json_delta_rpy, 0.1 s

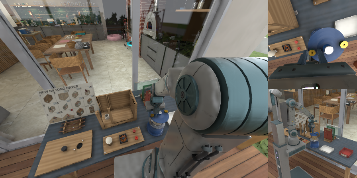R 339 -55 219, 1 1 -100, -6 -100 -1, 35. Base. Camera 7 135 758, 75 -14 -65, -18 -98 0

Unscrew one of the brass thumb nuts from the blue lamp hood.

{"arm": {"position": {"x": -0.2, "y": 0.1, "z": -0.4}, "rotation": {"roll": 0.0, "pitch": 0.0, "yaw": -0.1}, "grip": 0.00}}
